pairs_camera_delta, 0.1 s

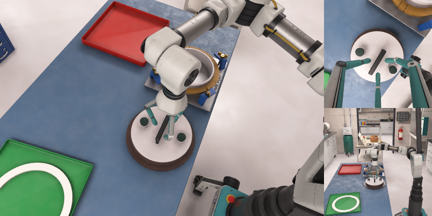R 9 61 786, -10 51 85, 92 38 -12, 51, tips 0 -32 199, 27 15 199, -27 16 199. Base. Camera 794, 10 -51 -85

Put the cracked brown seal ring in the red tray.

position x=+0 y=-1 z=-3 rotation rx=+0.0 ry=+0.1 rz=-0.1 grip=-1 thumb thumb_x=+0 thumb_y=+0 thumb_z=+0 index index_x=+1 index_y=+0 index_z=+0 middle middle_x=+0 middle_y=+1 middle_z=+0
